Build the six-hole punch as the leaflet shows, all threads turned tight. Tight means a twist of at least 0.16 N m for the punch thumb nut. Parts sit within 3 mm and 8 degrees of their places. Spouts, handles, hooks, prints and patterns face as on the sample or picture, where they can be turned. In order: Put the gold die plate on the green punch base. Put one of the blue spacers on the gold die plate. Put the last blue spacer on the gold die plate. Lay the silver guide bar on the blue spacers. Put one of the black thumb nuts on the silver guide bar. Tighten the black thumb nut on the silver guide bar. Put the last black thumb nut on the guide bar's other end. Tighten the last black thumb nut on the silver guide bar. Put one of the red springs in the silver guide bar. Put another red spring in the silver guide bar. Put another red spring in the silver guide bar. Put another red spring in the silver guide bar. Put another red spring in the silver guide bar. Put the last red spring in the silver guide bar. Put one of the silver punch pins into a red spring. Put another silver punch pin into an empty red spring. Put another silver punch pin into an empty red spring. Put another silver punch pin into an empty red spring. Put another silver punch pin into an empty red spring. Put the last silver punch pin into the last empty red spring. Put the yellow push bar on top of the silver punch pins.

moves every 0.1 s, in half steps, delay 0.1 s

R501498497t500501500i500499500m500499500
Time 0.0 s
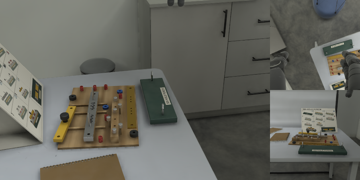C529 R533566529500600500474500403152t500408677i515590678m485590678e620453592

R500488496t500509500i500491500m500491500
R499474494500498500500t500512500i500488500m500488500
R492472486500490500500t500511500i500489500m500489500
R482486475500480500500t500509499i500490499m500490499
R477506469500474500500t500507499i500489499m500489499
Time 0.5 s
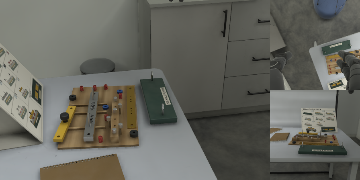C529 R531562527500600500479500402134t500421677i515577679m485577679e620451590

R477522469500474500500t500506500i500489500m500489500
R481528471500474500500t500506500i500488500m500488500e467504480
R481528471501472502500t500507500i500488500m500488500
R481526471501472502500t500508500i500488500m500488500
R481528471500472500500t500508500i500488500m500488500
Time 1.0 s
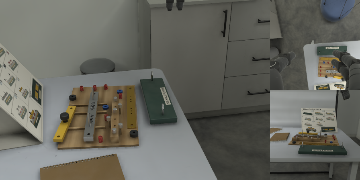C529 R525568520500600500504500400106t500431677i515560678m485560678e611451584

R481530471500472500500t500509500i500488500m500488500
R481530473500472500500t500509500i500488500m500488500
R481528473498472501500t500509500i500488500m500488500
R481528471499472503500t500509500i500488500m500488500e471510480
R481528471501472502500t500509500i500488500m500488500
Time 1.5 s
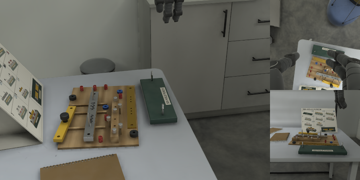C529 R519577513500600500530500405076t500444677i515543678m485543678e602454579

R482528471500472500500t500511500i500488500m500488500
R481530473500472500500t500512500i500488500m500488500
R480530474499472503500t500512500i500488500m500488500
R481528471499472503500t500512500i500488500m500488500
R483528472500472500500t500512500i500495500m500495500
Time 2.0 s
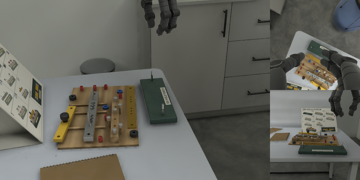C529 R513585506500600500554500416043t500460677i515525678m485525678e594456572

R481530471500472500500t500512500i500495500m500495500e467510471
R479530472500472500500t500512500i500496500m500496500
R481528473500472500500t500509500i500499500m500499500e466524482
R481530473501472502500t500508498i500492498m500492498e463542497
R480528474499472503500t500504500i500499500m500499500e465542496
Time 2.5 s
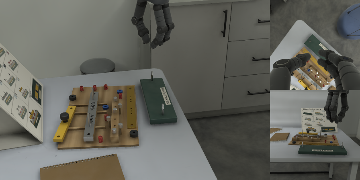C529 R508594499501600501574500433019t500477677i515519678m485519678e585459565

R481528473498472501500t500507498i500494498m500494498
R482528471500472500500t500515494i500490496m500490496
R481530471501472502500t500502500i500499500m500499500
R481530471501472502500t500496502i500505502m500505502
R481530473500472500500t500492504
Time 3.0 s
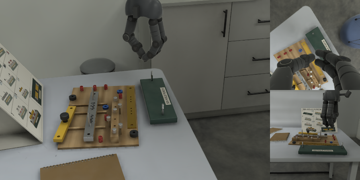C529 R502602492500600501589500454001t500487674i515511676m485511676e576466559

R481530473500472500500
R480528474498472501500
R481528473499472503500
R482530475501472502500e470540487
R485534476500472500500e467548491
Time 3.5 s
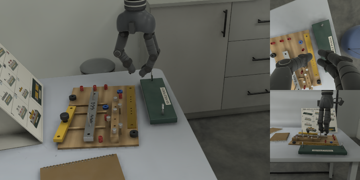C529 R497611486500600501598500479014t500481677i515517678m485517678e569470552

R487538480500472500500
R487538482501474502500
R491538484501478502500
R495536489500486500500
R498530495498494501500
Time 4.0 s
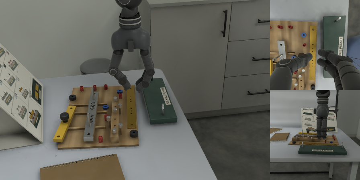C529 R493622481500600501600500502014t500481677i515517678m485517678e563478547

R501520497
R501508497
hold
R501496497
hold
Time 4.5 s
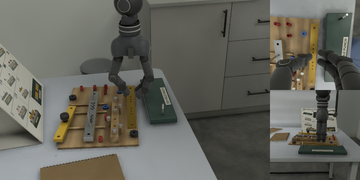C529 R493626481500600500600500504014t500481677i515517678m485517678e561482547

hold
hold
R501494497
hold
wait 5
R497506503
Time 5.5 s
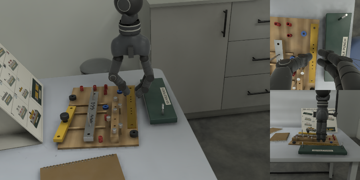C529 R493625481500600500600500503014t500481677i515517678m485517678e561482547

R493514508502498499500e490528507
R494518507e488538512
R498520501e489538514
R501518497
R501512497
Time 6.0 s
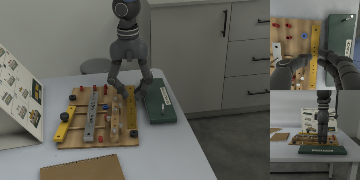C529 R492629482500600501600499504014t500481677i515517678m485517678e559487549

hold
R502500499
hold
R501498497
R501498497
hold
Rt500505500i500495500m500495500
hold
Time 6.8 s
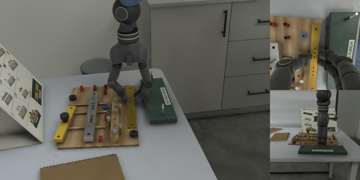C529 R492631482500600501600500504014t500481677i515517678m485517678e559489549

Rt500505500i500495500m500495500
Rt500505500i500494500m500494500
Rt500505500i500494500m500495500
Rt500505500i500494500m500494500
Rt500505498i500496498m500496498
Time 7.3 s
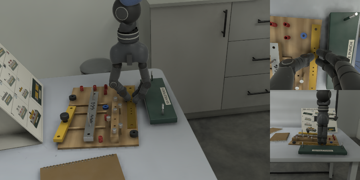C529 R492631482500600501600500504002t500487677i515512679m485512679e559489549

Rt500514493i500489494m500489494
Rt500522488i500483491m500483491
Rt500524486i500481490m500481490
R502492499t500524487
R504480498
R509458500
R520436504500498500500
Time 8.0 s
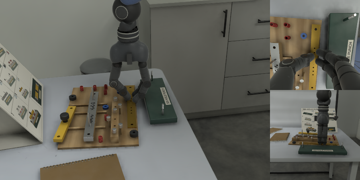C529 R492630482500600501600500504002t500487677i515512679m485512679e559488550

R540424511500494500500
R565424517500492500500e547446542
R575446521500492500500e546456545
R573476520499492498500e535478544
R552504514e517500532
